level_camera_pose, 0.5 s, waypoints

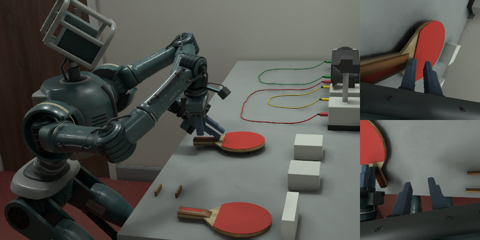R 21 569 1449, 6 97 25, -19 26 -95, 30. L 82 669 1646, 78 60 -17, 59 -80 -13, 14. Base. Camera 723, -3 35 94, 100 7 0
R505642612506597525481526405030 L521667662578560483559420487014 B500500500

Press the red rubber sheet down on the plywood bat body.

L530665660571569485568428485014
